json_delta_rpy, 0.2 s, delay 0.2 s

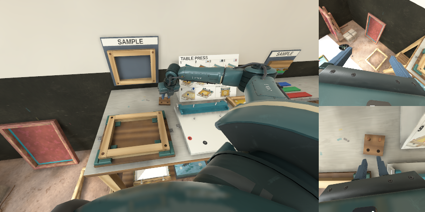R 522 -424 87, 35 -13 -93, -35 -94 -1, 28. L 330 418 320, 75 11 -66, 7 -99 -9, 110. Base. Head -37 41. Camera 96 -51 504, 60 -45 -66, -60 -80 0

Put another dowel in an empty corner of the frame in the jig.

{"right": {"position": {"x": 6.7, "y": -12.7, "z": -2.2}, "rotation": {"roll": 0.0, "pitch": -0.2, "yaw": -1.2}}}
